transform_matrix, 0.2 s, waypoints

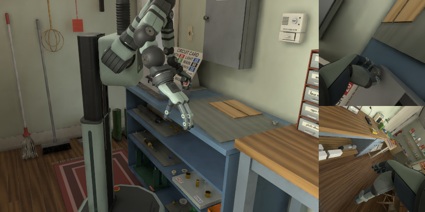R 342 -537 248, 0 0 -100, 77 -64 0, 81, tips 13 -10 103, 18 89 104, 3 90 105, -11 90 102. L 345 491 68, -1 0 -100, -91 -41 1, 20, tips 13 -23 104, 20 -57 105, 5 -55 105, -8 -34 48. Base. Camera 372 -1307 566, -11 94 -33, 99 12 1
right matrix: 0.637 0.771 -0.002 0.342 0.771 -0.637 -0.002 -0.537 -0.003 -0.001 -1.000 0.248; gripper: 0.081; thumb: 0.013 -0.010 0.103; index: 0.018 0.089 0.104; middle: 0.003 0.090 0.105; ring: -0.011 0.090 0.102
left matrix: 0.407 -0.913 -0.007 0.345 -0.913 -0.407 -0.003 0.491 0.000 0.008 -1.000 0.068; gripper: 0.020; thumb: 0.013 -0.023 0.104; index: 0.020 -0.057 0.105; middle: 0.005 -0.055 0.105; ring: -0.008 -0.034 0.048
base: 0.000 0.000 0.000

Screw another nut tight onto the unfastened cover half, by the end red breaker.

right matrix: 0.637 0.771 -0.003 0.342 0.771 -0.637 -0.002 -0.537 -0.004 -0.001 -1.000 0.248
left matrix: -0.024 -1.000 -0.004 0.347 -1.000 0.024 0.000 0.491 0.000 0.004 -1.000 0.068; gripper: 0.005; thumb: 0.013 -0.042 0.098; index: 0.019 -0.049 0.103; middle: 0.004 -0.045 0.101; ring: -0.008 -0.035 0.048
